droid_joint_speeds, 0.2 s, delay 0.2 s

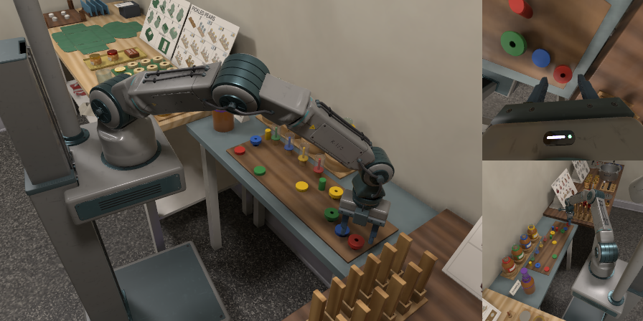R joints 59 65 27 71 -32 51 -63, 518 -441 62, 0 0 -100, 61 -79 1, 60. Torso joints 553. Base. Camera -25 -903 816, 34 72 -61, 90 -44 -2

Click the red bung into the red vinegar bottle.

[-0.04, 0.12, -0.04, -0.04, -0.02, -0.09, 0.02, 0.46, 0.001, 0.000, 0.000, 0.00]
